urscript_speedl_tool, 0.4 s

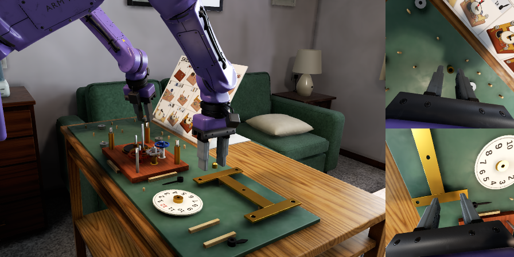R 56 317 740, 0 100 0, -84 0 -54, 44. L -158 303 1096, 13 94 31, 93 0 -38, 28. Base. Camera 1179, 1 30 95, 100 -3 0

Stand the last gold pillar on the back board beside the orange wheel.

speedl(in_tool([0.000, 0.000, 0.000, 0.00, 0.00, 0.00]), a=5) # right
rq_move(135) # right
speedl(in_tool([0.014, 0.004, 0.002, 0.04, -0.54, -0.30]), a=5) # left
rq_move(179) # left
set_base([0.000, 0.000, 0.000])
